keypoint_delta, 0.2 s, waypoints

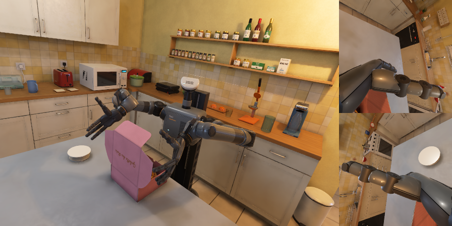R -289 386 768, -11 8 -99, -74 66 14, 96, tips 122 4 51, 28 100 124, 6 153 101, -21 139 104. L -7 383 569, -97 7 -25, -23 -65 72, 96, tips 90 16 95, 28 -100 125, 6 -142 110, -20 -127 112. Base. Camera 677, 4 34 94, 99 -13 0

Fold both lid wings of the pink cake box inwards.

R502500498t500500499i500501500m500500500r500501499 L475500490500500500500500500t515494485i500501500m500491493r500500500 B500500500
